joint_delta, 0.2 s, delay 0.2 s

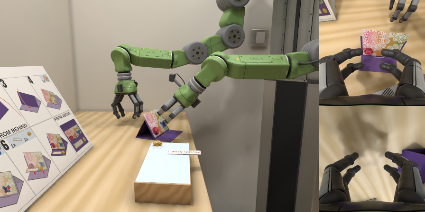R joints 15 3 52 41 140 123 -9, 529 -303 52, -5 6 -100, -68 73 8, 60, tips 18 -38 146, 18 38 147, -18 39 147, -18 -38 147. L joints -32 -44 71 64 29 -55 88, 456 -91 80, 48 -52 -71, -70 -71 5, 36, tips 18 26 130, 18 -26 131, -18 -26 131, -18 26 130. Torso joints 759. Base. Camera 807 667 274, -39 -90 -18, -92 40 -1

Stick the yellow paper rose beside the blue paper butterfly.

R541545513458474539437499t500500500i500500500m500500500r500500500 L590584592382568212595501t500501501i500500500m500500500r500500500 B500500500
